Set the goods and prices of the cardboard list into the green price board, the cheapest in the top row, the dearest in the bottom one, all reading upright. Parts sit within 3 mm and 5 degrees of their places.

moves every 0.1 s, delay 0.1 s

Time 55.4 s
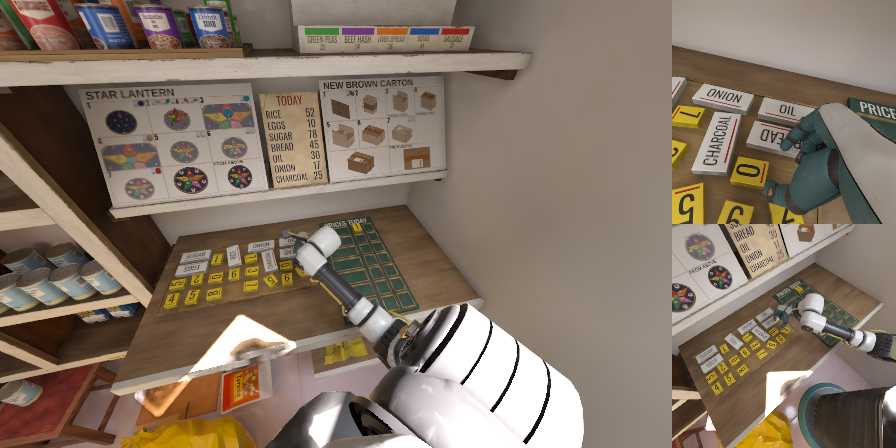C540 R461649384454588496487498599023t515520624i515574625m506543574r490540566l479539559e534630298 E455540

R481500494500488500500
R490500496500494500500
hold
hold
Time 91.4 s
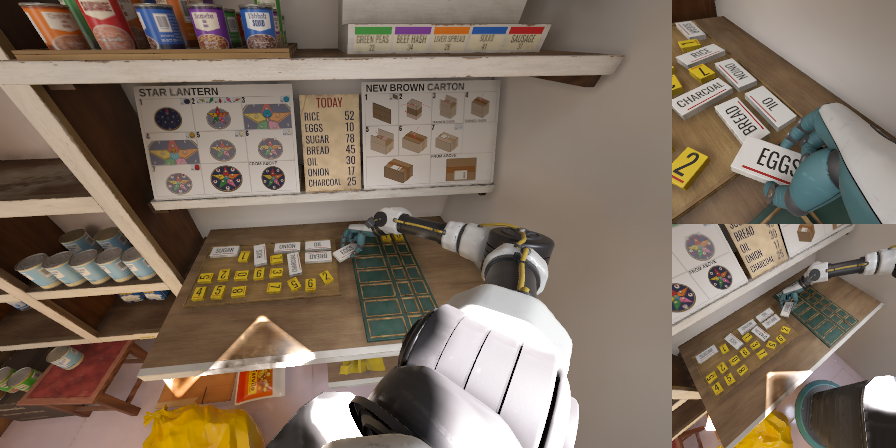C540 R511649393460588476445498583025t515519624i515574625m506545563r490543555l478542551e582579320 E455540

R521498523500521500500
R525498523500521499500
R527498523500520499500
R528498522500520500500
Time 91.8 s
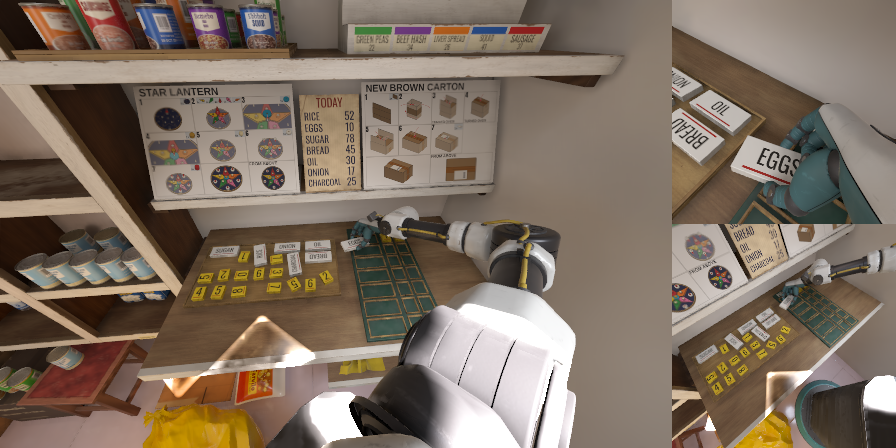C540 R519649402455588487469498595025t515519624i515574625m506545563r490543555l478542551e583576319 E455540

R526498519500518500500
R521498514500515500500
R513498508500509500500
hold
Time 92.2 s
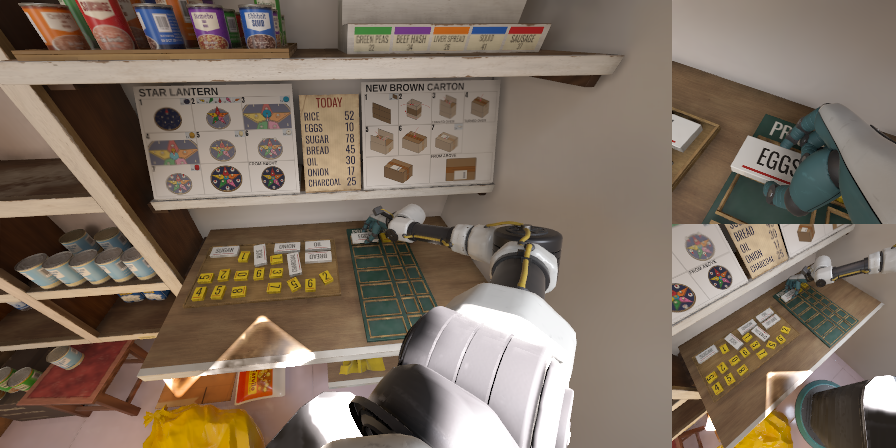C540 R528650410453588497490498599025t515519624i515574625m506545563r490543555l478542551e584576318 E455540

hold
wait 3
R499498497
R498498496
hold
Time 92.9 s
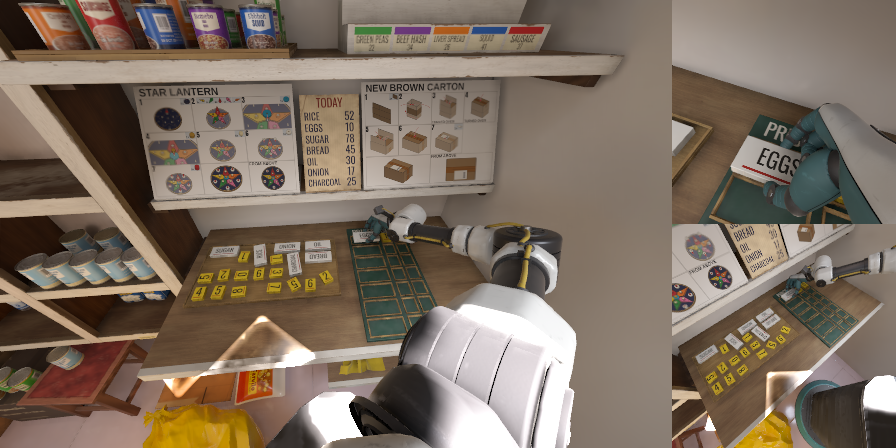C540 R529650411453588497492498600025t515519624i515574625m506545563r490543555l478542551e584577318 E455540

R499497497
hold
hold
R499500503
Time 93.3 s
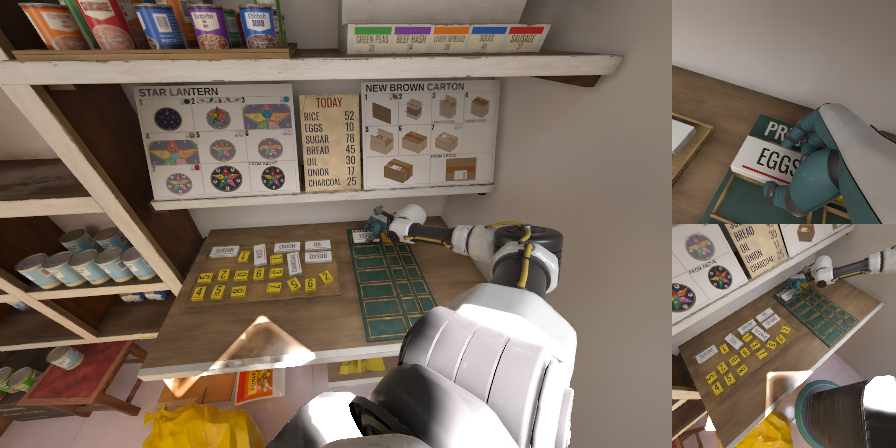C540 R529650410453588497491498600025t515519624i515574625m506545563r490543555l478542551e584576318 E455540

R498502509501501499500
R497504512
R497505511
R498507506
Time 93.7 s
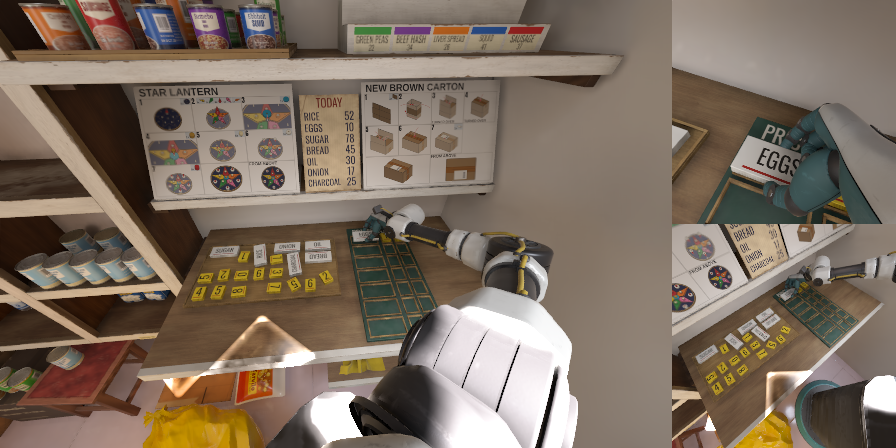C540 R529651414454589498492498600025t515519624i515574625m506545563r490543555l478542551e582584317 E455540

R498509502
R499509499
R499508498
R499507498
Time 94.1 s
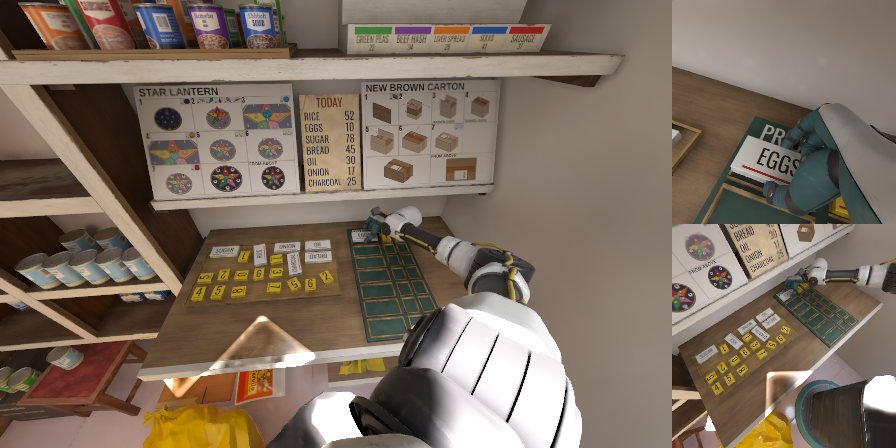C540 R529655416454589498492498600025t515519624i515574625m506545563r490543555l478542551e578592317 E455540

R499505498
R499502499t500512498
hold
hold
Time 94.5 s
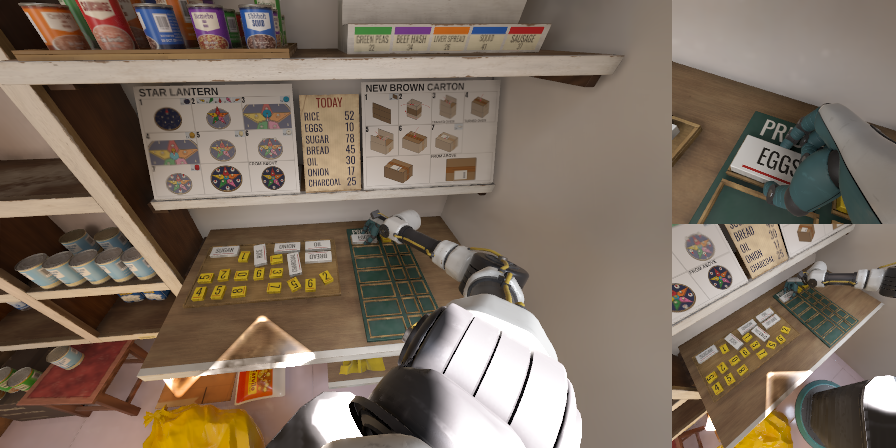C540 R529657416454589498492498600025t515519624i515574625m506545563r490543555l478542551e576594316 E455540

Rt500509499i501492499
Rt500503500i500497500
Rt500499500i500501500
Rt500497500i500503500
Rt500496500i500503500
hold
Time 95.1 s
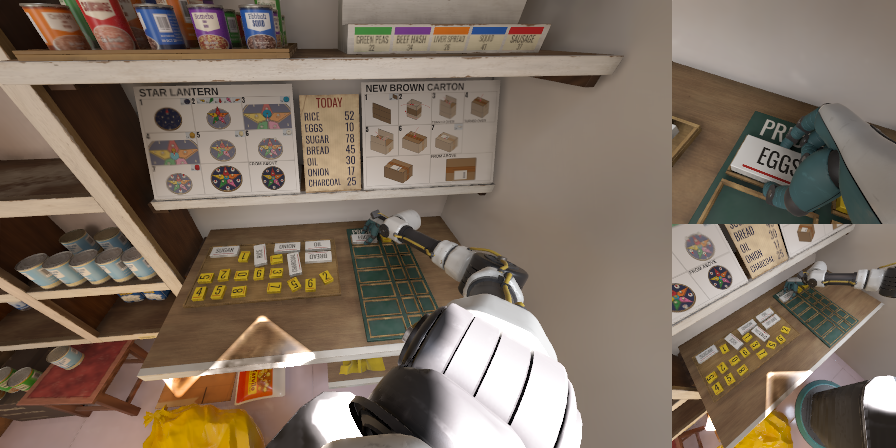C540 R529657416454589498492498600027t516519624i515576625m506545563r490543555l478542551e576594317 E455540

hold
hold
R499498498t499496500
R499494498
R499490498
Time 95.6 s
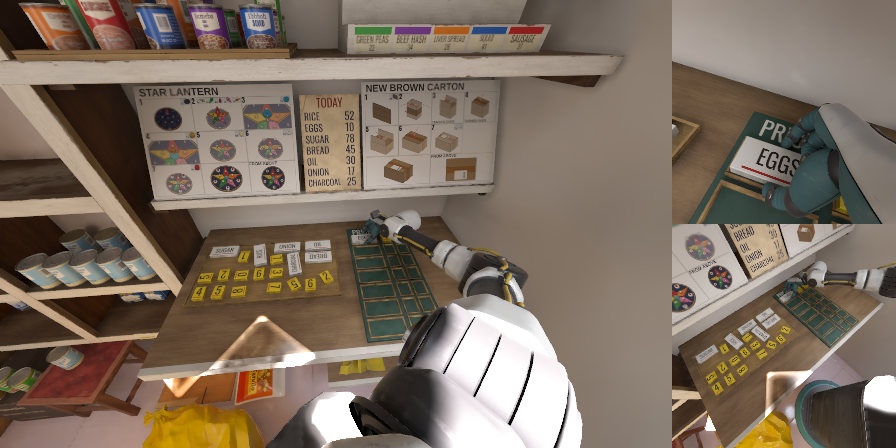C540 R529657416454589498492498600029t516517624i515578625m506545563r490543555l478542551e576594316 E455540

R499486499t499496500
R499484497t499500500m500499502r500499502l500499501
R497483489t500501500i500501500m500499506r500498504l500498504
R490483480500500498500r501497505l501497504
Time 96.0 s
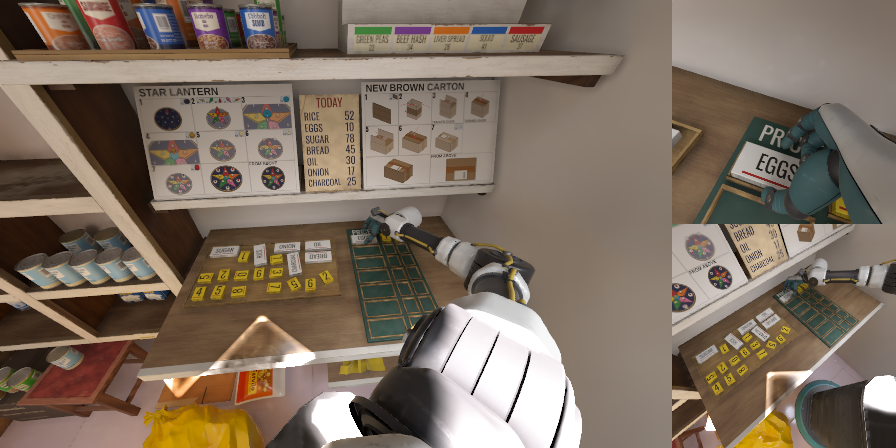C540 R529654415454589499492498600033t515513624i515578625m506545563r490543556l478542551e578590317 E455540

R471486478500499495500m500500506r500499506l501499505
R452489483501500492500m500500506
R440491489501500491500r500500504l501500503
R437491492501501489500r500500502
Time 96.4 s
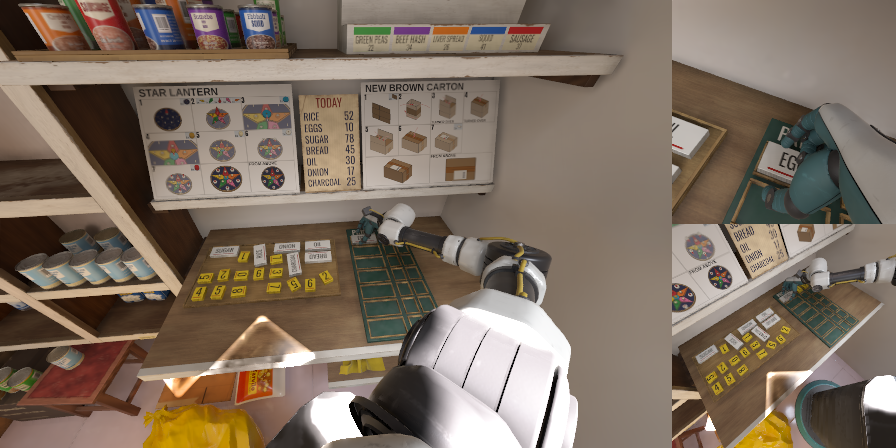C540 R520649409459591499492498600031t515515624i515578625m506544572r490541563l478539557e581588316 E455540

R437493492501500489500r500500502l500500502
R437495491501500489500
R438497491501500489500l500500501
R439499491501501489500
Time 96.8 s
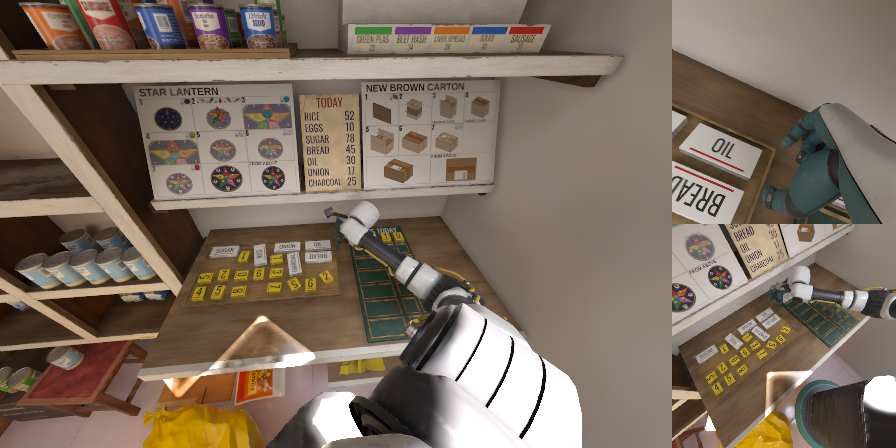C540 R497647406472596500492497600032t515515624i515578625m506544574r490541565l478539559e557612314 E455540

R439501491501501489500
R439502490501500489500
R439503490501500489500
R441504491501500489500
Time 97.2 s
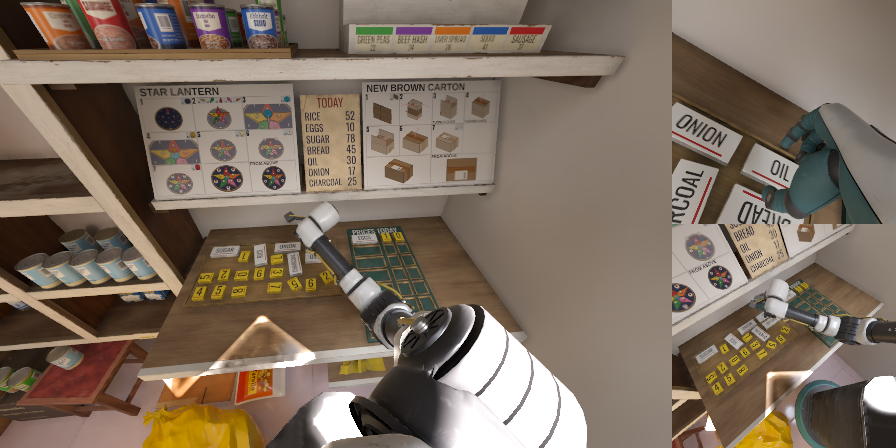C540 R475647403486599501492498600032t515515624i515578625m506544574r490541566l478539560e524622311 E455540

R448503492501500491500
R459502493501500493500
R477501495501500496500
R491500497
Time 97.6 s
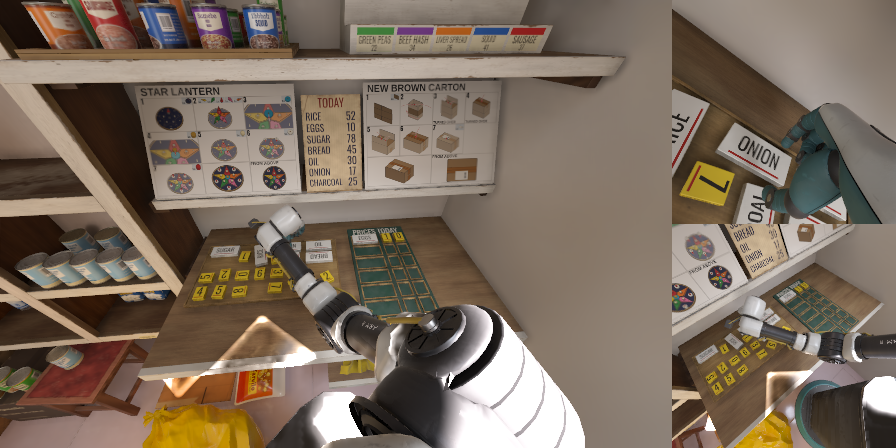C540 R455649401498600502492498600032t515515624i515578625m506544574r490541566l478539560e500618308 E455540

hold
hold
hold
hold
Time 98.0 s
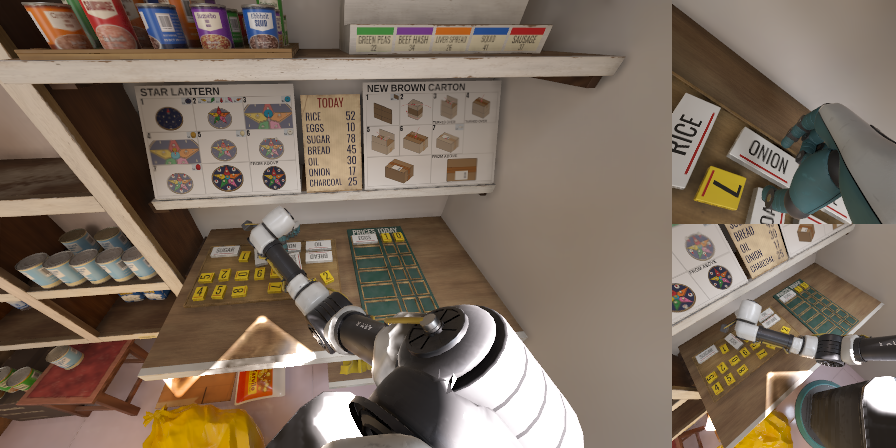C540 R453650401499600502492498600032t515515624i515578625m506544574r490541566l478539560e497618308 E455540

hold
R501498499
hold
hold
hold
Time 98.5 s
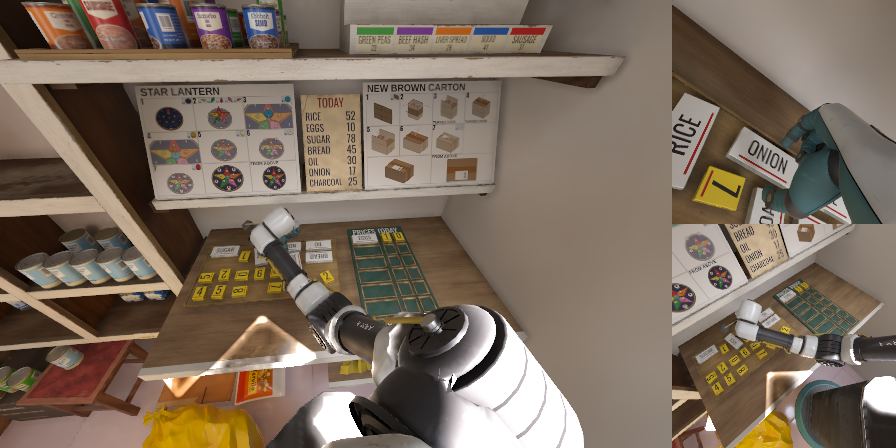C540 R453650401499600502492498600032t515515624i515578625m506544574r490541566l478539560e498618308 E455540

R497505506500500499500t500501500i500499500
R495511512t500505500i500494500m500500499l500500499
R495513512t500501500i500499500m500500501l501500500
R498510505t500501500m500500501
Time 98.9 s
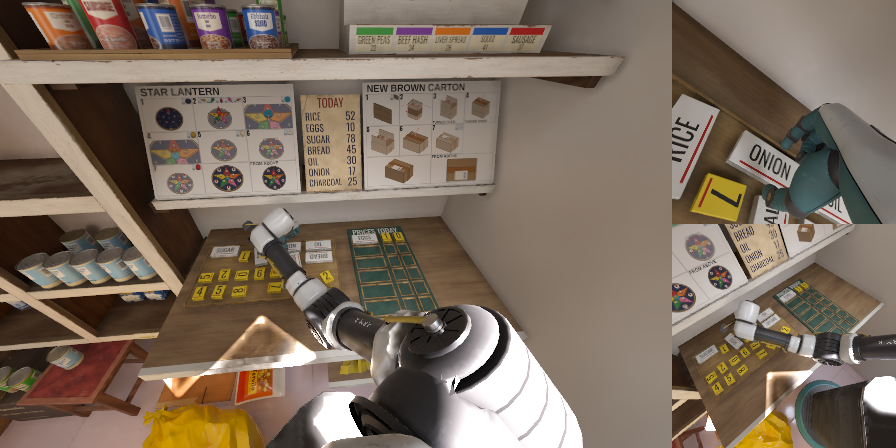C540 R452653404500600502492498600027t515517624i515575625m506544573r490541566l478539559e496616310 E455540

R500508500i500502500
R501507498
R500506498
R499504498
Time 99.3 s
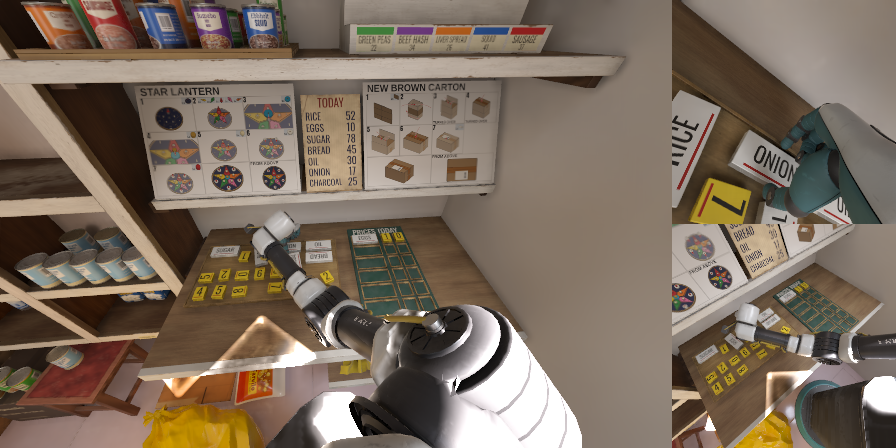C540 R452657405500600502492498600028t515517624i515577625m506544574r490541566l479539559e496615310 E455540

R499502497500499500500
R500499496
R500499496
R501500497
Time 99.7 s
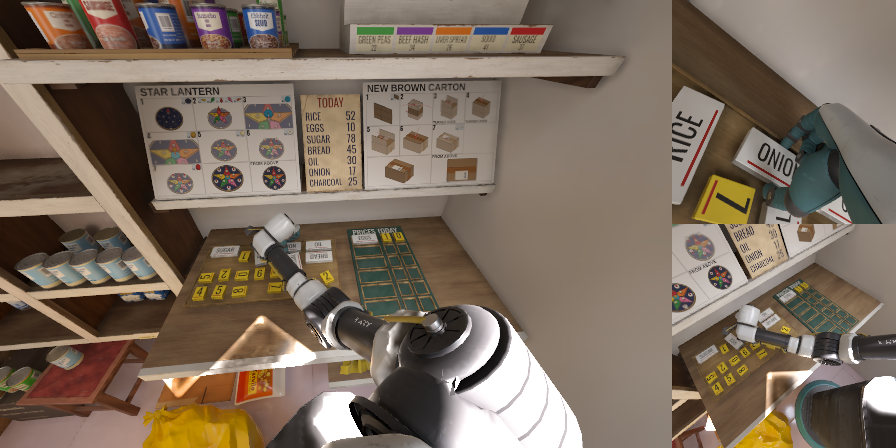C540 R452658404500600502491498600028t515517624i515577625m506544574r490541566l479539559e496616310 E455540

R500500498
hold
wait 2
Rt500501500i500498500
Rt501506500i501494499m500500498r500500499l500500499
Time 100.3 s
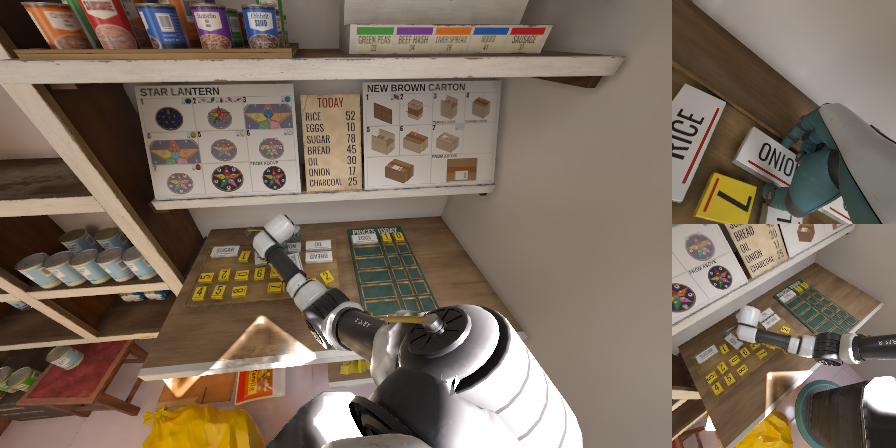C540 R452659404500600502491498600027t515518624i515576625m506544574r490541566l479539559e496616310 E455540

Rt500501500i500498500m500499500r500499500l499500500
Rt500505500i500495500m500500499
Rt500509499i501491499m500500497r500500497l500501498
Rt500511498i501489498m500500497l501501497
R500496499m500500497r500500497
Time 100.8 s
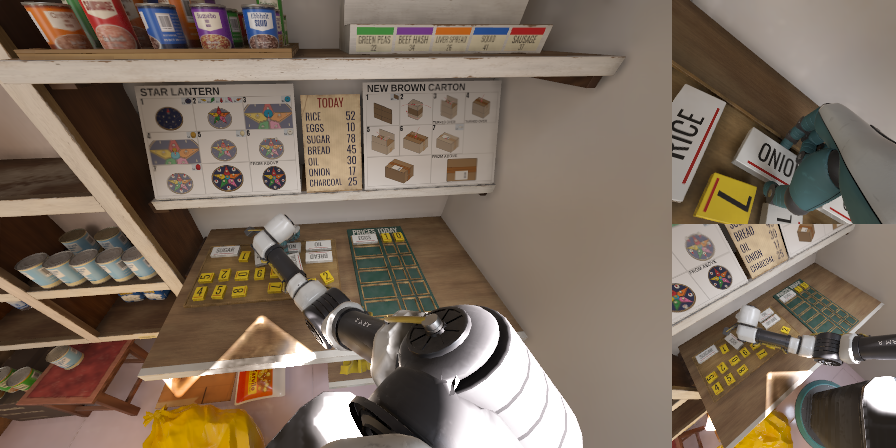C540 R452658404500600502491498600024t515519624i515574625m506544572r490540564l478540558e496616310 E455540

R500492499t501512498i501488498m500500497r500500497l501501498
R500486499m500500497l501501498
R500482498m500500497r500500497l500500498
R504480496m500500497r500501497l500500498
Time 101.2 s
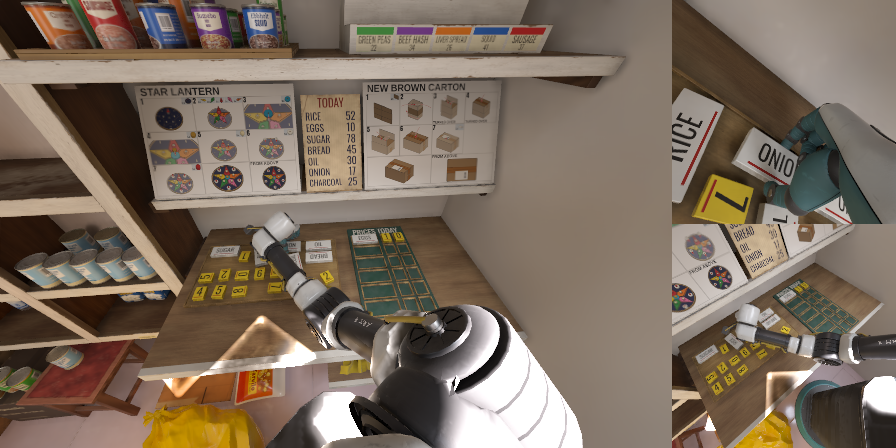C540 R452656404500600502491498600024t515520624i515574625m506544568r490540560l479541555e496616310 E455540

R512480491
R526484490m500500497r500501498l500501498
R542491492
R554496497
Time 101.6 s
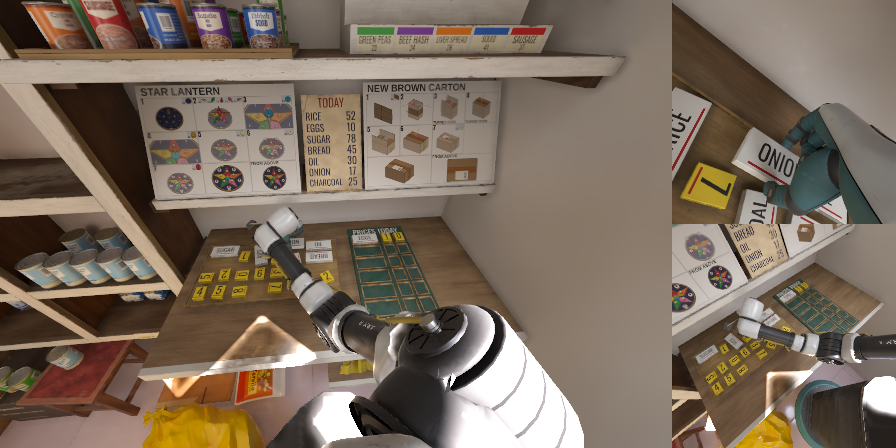C540 R458650401500600502491498600024t515520624i515574625m506544564r490541558l478541552e500618309 E455540

R559498498m500501499r500501499l500501499
R559498499
R559498498
R559498498
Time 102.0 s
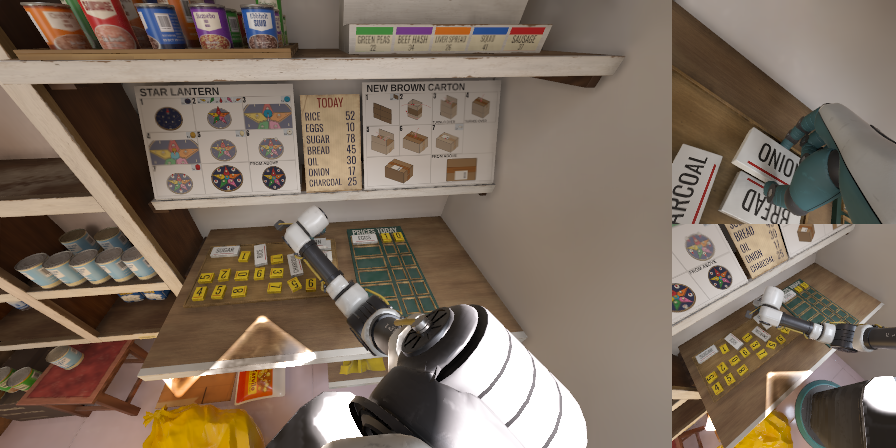C540 R480650401500600502491498600024t515520624i515574625m506545563r490542556l478542551e520623309 E455540

R558498498
R558498498
R558498498
R559498498
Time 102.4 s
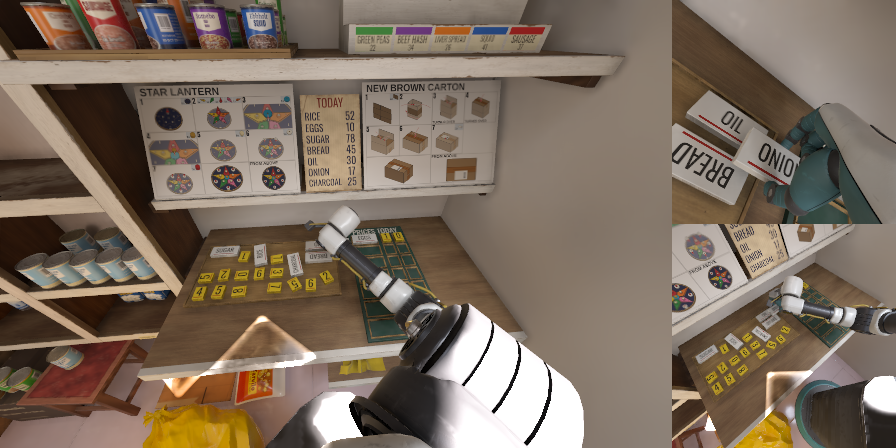C540 R502650401500600502491498600024t515520624i515574625m506545563r490542556l478542551e547620310 E455540

R559498498
R553498498
R544497499500501500500
R530497499
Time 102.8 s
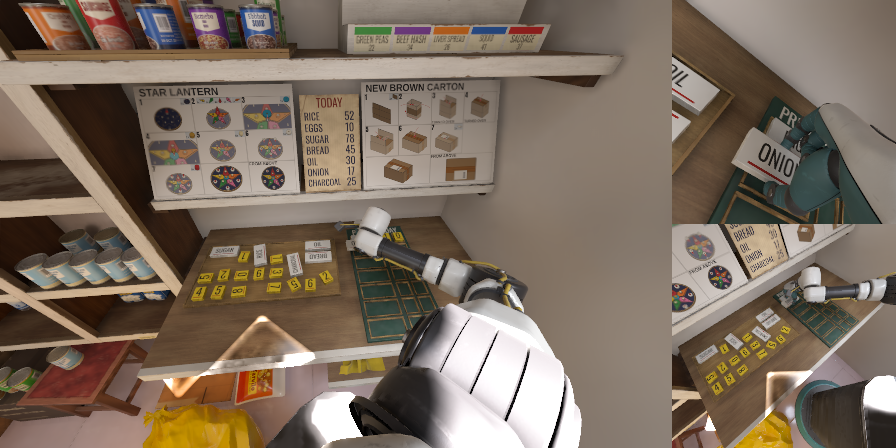C540 R523650400500600502491498600024t515520624i515574625m506545563r490542556l478542551e576599312 E455540

R515497499500500500500
hold
hold
hold
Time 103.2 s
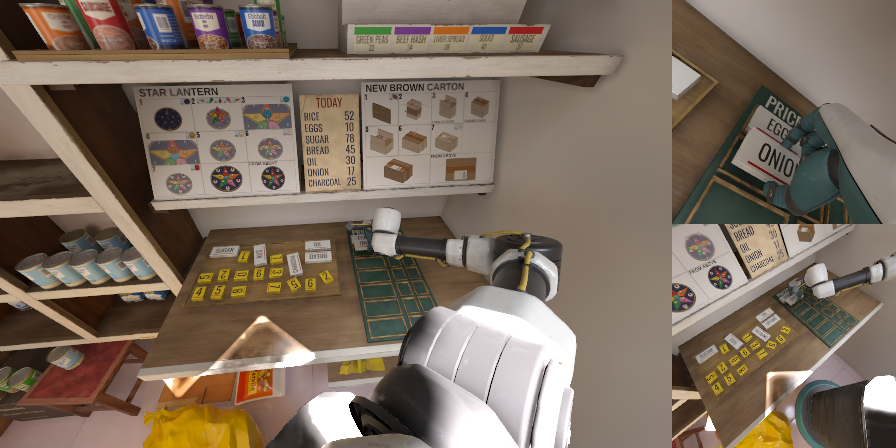C540 R529649400500600502491498600024t515520624i515574625m506545563r490542556l478542551e585580316 E455540

hold
hold
R501503500
R500508500
R500512500
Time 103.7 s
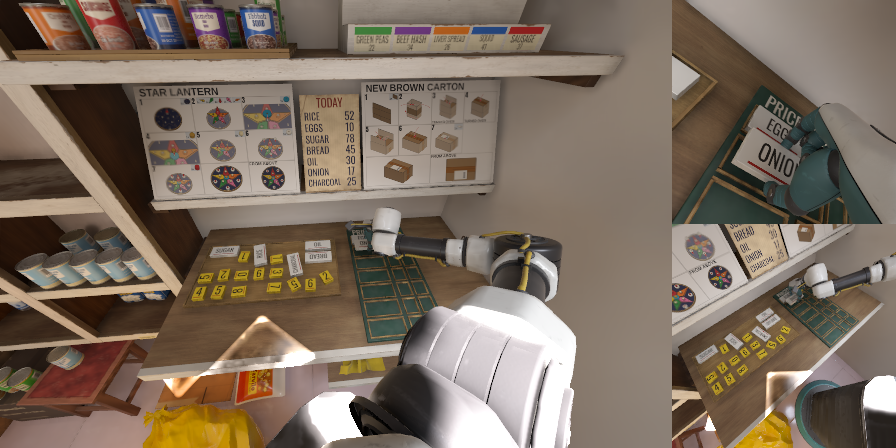C540 R529650400500600502491498600024t515520624i515574625m506545563r490542556l478542551e585581316 E455540

R499511500
R499510499
R499508499
R499507499
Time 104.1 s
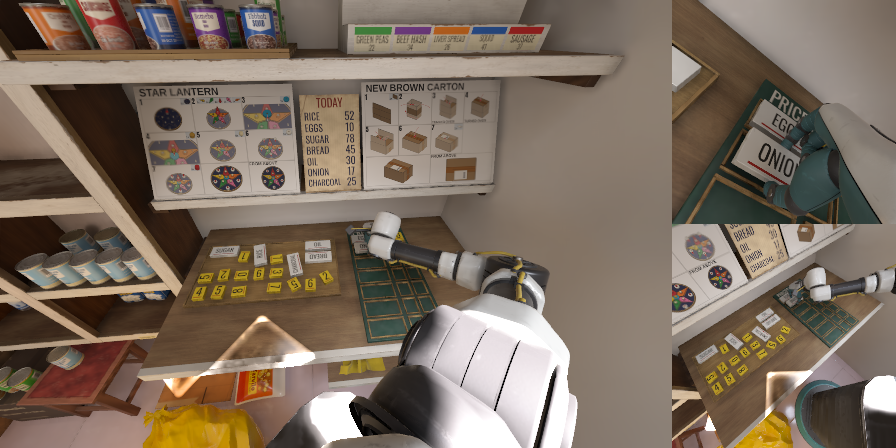C540 R529655400500600502491498600024t515520624i515574625m506545563r490542556l478542551e582592312 E455540

R499505499
R499503499
hold
hold
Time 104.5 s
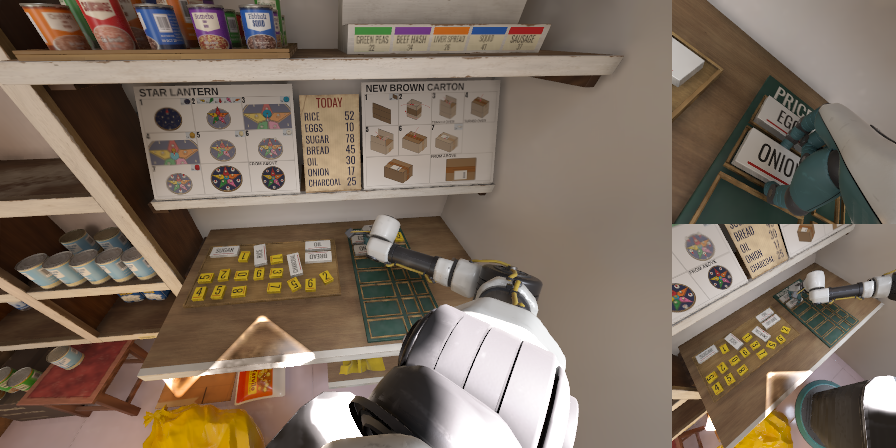C540 R529657401500600502491498600024t515520624i515574625m506545563r490542556l478542551e580596311 E455540

R499499500
hold
hold
hold
R499498499
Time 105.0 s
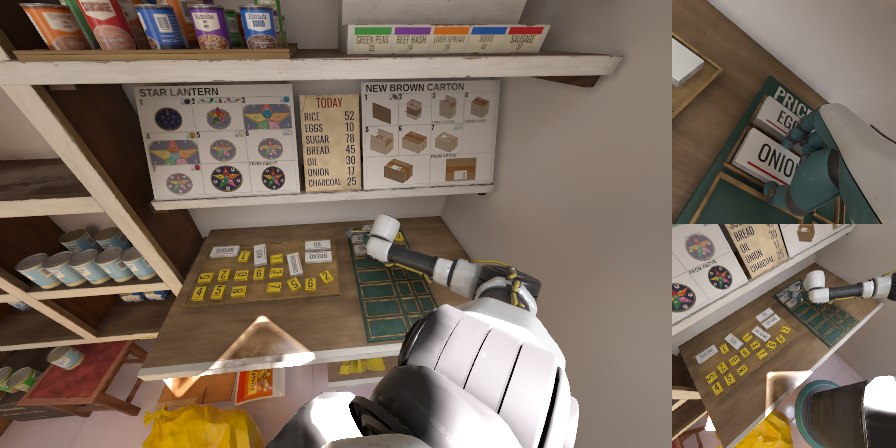C540 R529657401500600502491498600024t515520624i515574625m506545563r490542556l478542551e580596311 E455540

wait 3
Ri501489498r499501499
Rt501506499i501495499
Rt500499500i500501500r500499500
Rt500497500i500502500r501499501
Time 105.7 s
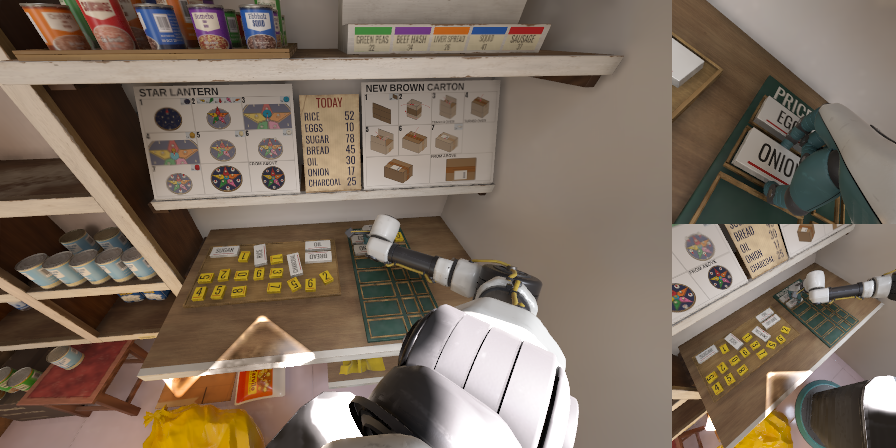C540 R529657401500600502491498600025t515520624i515574625m506545563r490543556l478542551e580596311 E455540

Rt500496500i500503500
Ri500503500
hold
Rt500497500
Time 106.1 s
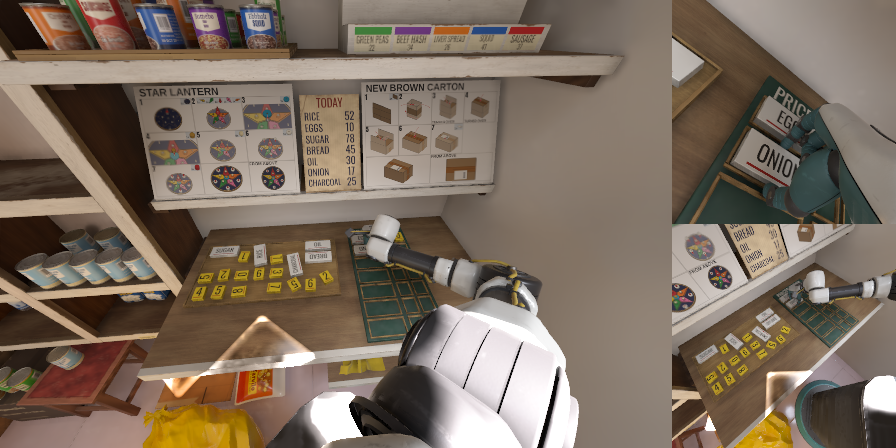C540 R529657401500600502491498600028t515517624i515577625m506545563r491542557l478542551e580596311 E455540

hold
R500497499t500496500i500503500
R500494499
R500488499
R499483499t500499500i500503500
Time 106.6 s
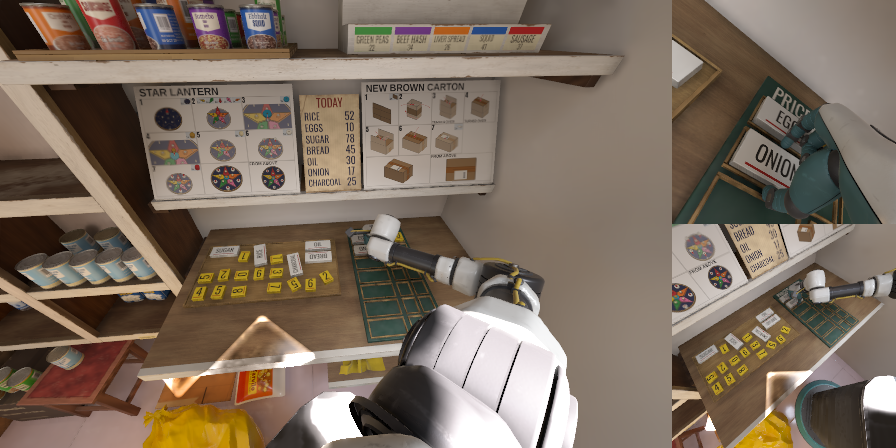C540 R529656400500600502491498600032t515514624i515578625m506545563r491542557l478542551e581594311 E455540

R491482499500497499500t500501500i500501500m500500501
R477485498500492497500i500499500m500499505r500499504l500499501
R461488496501486495500m500498507r499499504l501497504
R450491495502483494500m500499507r500498504l501498506
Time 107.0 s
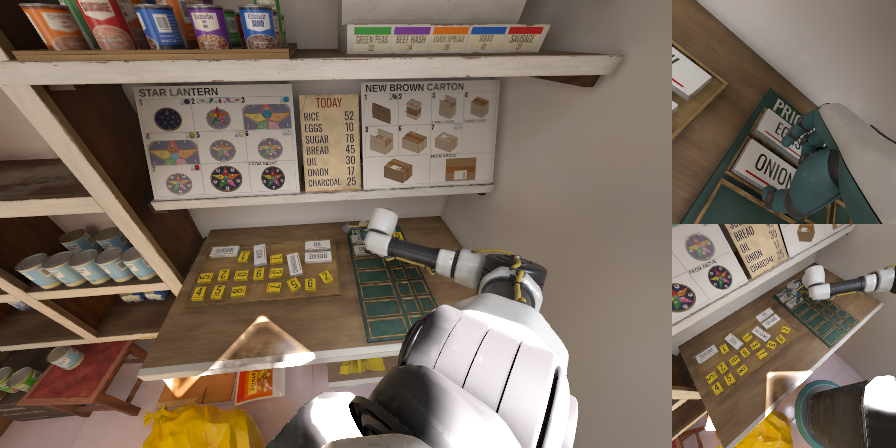C540 R524650400502600502485498599032t515515624i515579625m506544566r491541559l478542552e581591314 E455540

R444493495502481494500m500500506r500499505l500500504
R443495495502480494500r500500504l500500503
R443495495502480494500r499501503
R445496494503480494500
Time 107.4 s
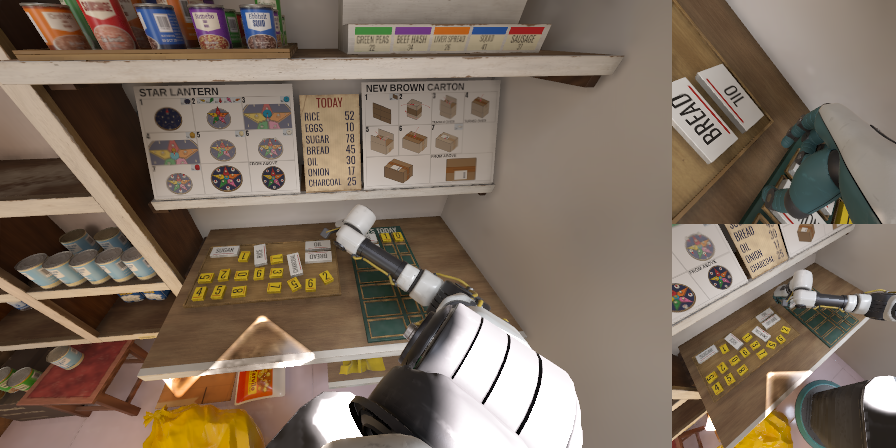C540 R505648399509599506461498592031t515515624i515579625m506543573r490540564l478540558e563612311 E455540

R446496494504480494500m500500501r500500501l500500501
R445497494504480494500r500500501
R445497494504480495500
R445498494505480495500l501499501
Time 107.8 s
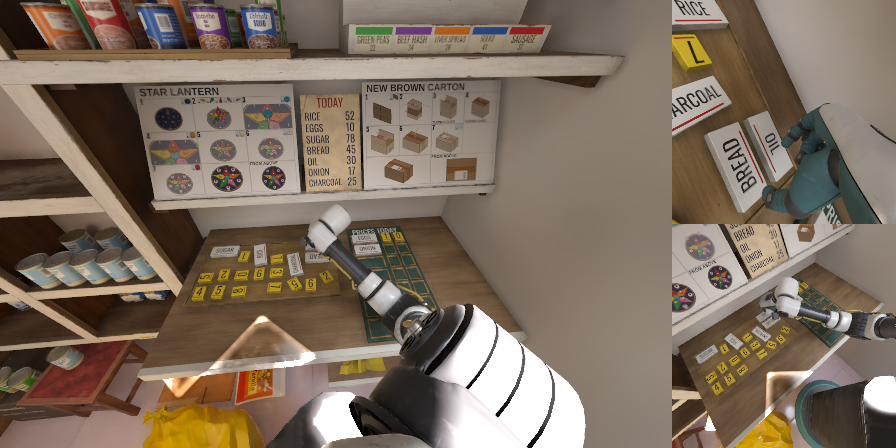C540 R484647397514598513438498579031t515515624i515579625m506543574r490540566l478540559e540622310 E455540

R446498494505480495500
R446499494505481496500
R446499494505481497500
R447500493506481497500
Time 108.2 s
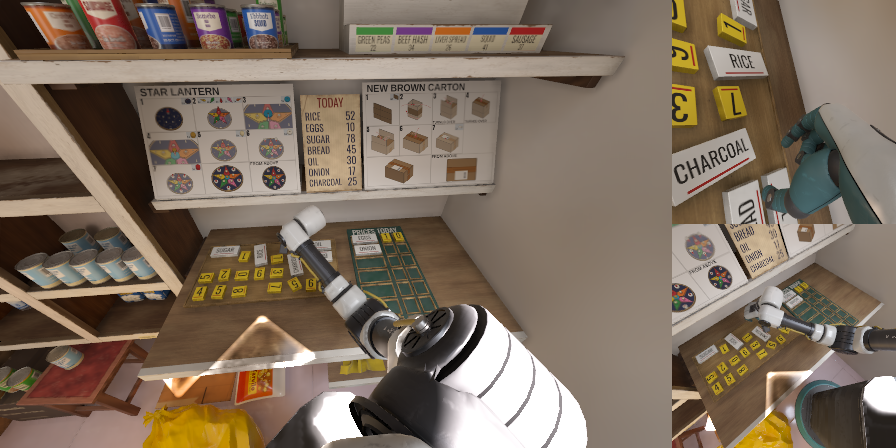C540 R464647396515596523420498560031t515515624i515579625m506543574r490540566l479539560e519624308 E455540

R446500493507480497500
R447501493507480497500
R446501493506480498500
R447502493506480498500
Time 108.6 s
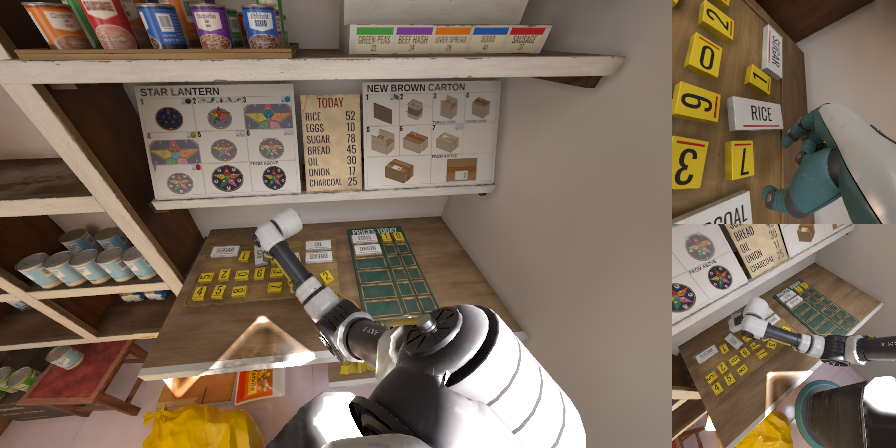C540 R443648394512593534407498537031t515515624i515579625m506543574r490540566l479539560e503621306 E455540

R447502493506481499500
R448503493507481499500
R452502494506482500500
R460501495505485500500
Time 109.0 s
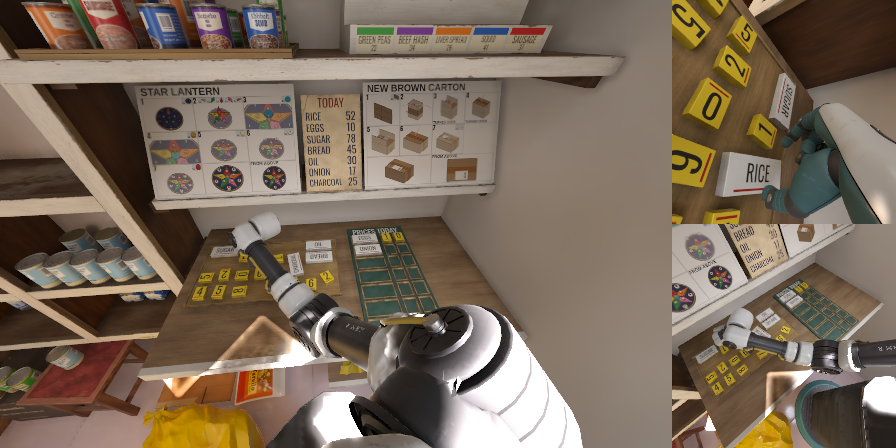C540 R423650393504590543401498512031t515515624i515579625m506543574r490540566l479539560e490615306 E455540

R473500496504490500500
R488499497502495500500
hold
hold
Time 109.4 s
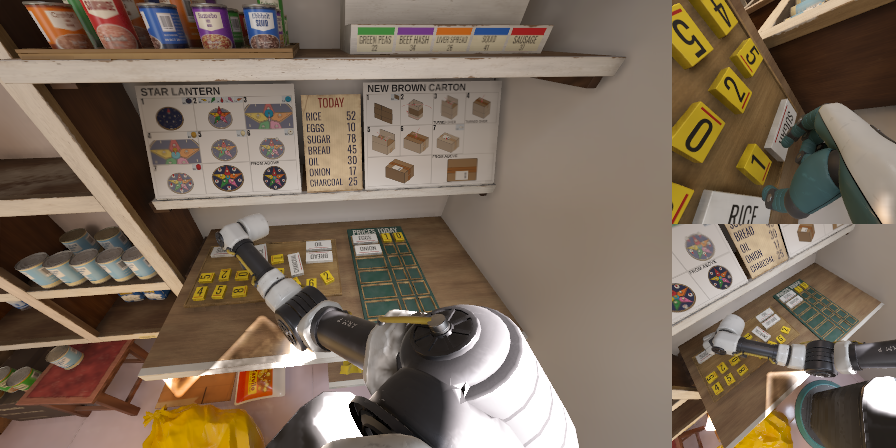C540 R413650392499588547400499500031t515515624i515579625m506543574r490540566l479539560e483610307 E455540

hold
R500501498i500499500
R500504498t500505500i500495500m500500499r500500499l500500499
R500506497t500504500i500496500m500501500r501500500l500501500
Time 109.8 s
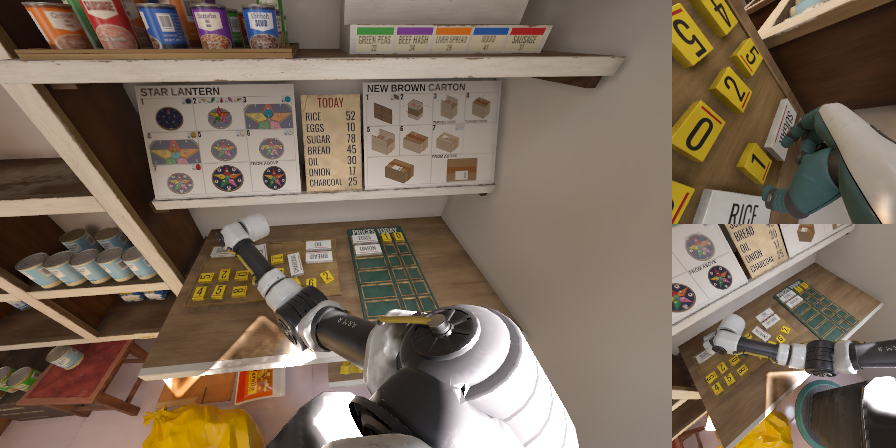C540 R413651392499588547400498500031t515515624i515578625m506543574r490540566l479539560e483610307 E455540

R501507497500500501500t500504500i500496500r500500499l500501500
R501508497t500501500i500499500r500500501l500500501
R501509498t500503500i500496500r499500500l500499500
R500509499t500500501i500501500
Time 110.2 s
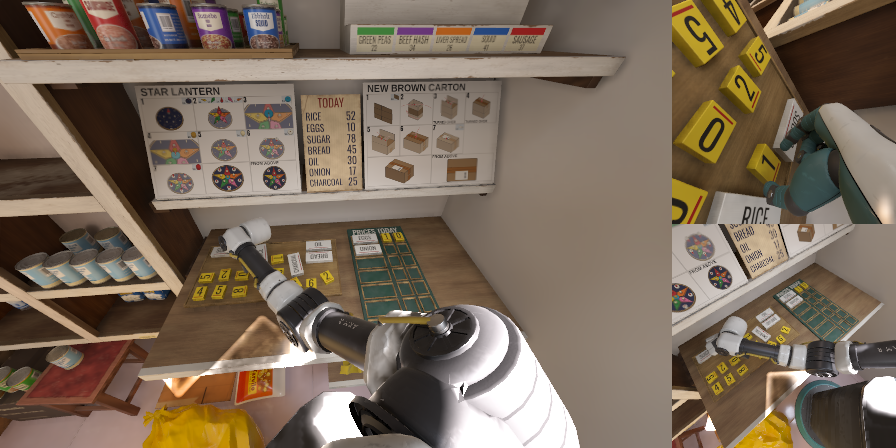C540 R414654391498588547400498500025t515519624i515574625m506544574r490540566l479539560e484611306 E455540

R500509499i500501500
R500507499t500499500
R500505498m500499500
hold
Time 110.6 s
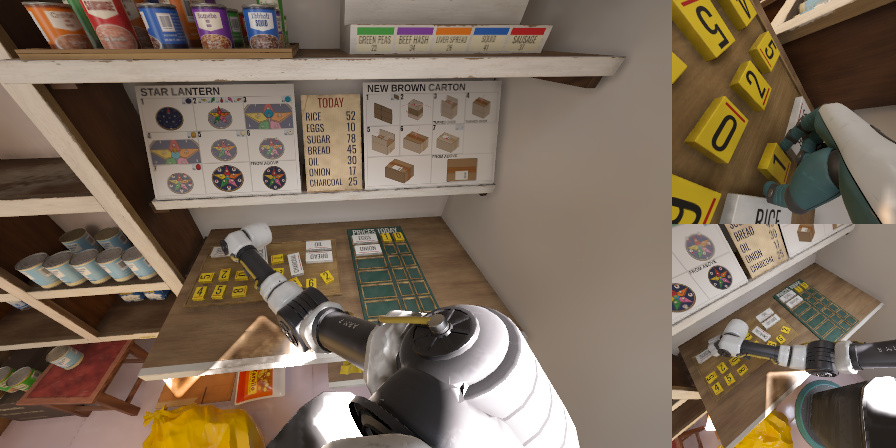C540 R414658392498588547400498500025t515519625i515574625m506544574r490540566l478539559e484611306 E455540

hold
hold
Rt500505500i500495500
hold
Ri500495500
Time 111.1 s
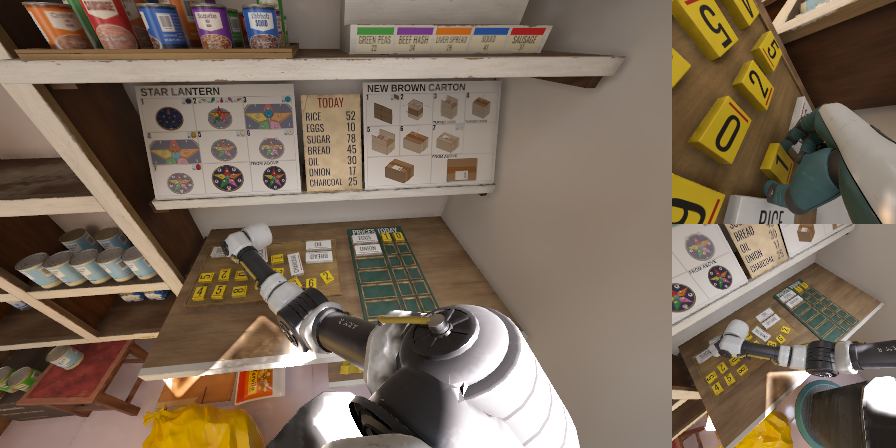C540 R414659391498588547400498500021t515522624i515572625m506543574r490540566l478539559e484611306 E455540

Rt500504500i500496500
Rt500503499i500497499
Rt501507498i501493498m500500498r500500498l501501498
Rt501511497i501489497m500500497r500500497
Rm500500497l501500497
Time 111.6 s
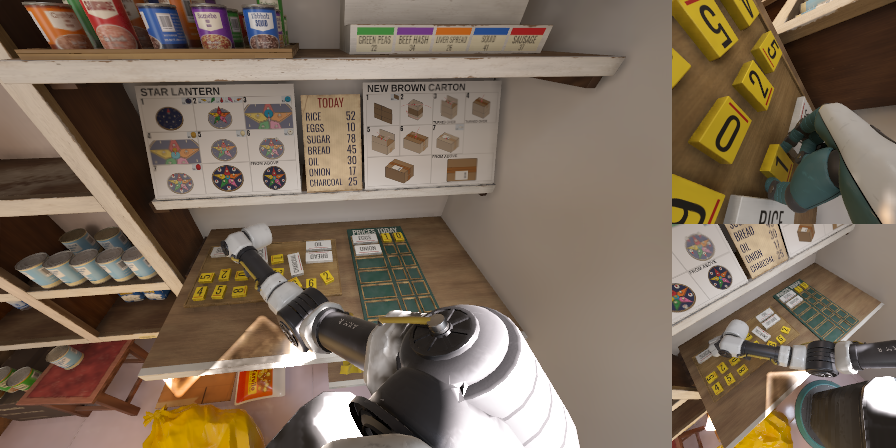C540 R414659391498588547400498500017t515524624i515569625m507543574r490540565l479539559e484611306 E455540

Rm500500497r500500497l501500498
R500494499m500500497r500500497l500500498
R500489499m500500497r500500497l500500498
R500484499
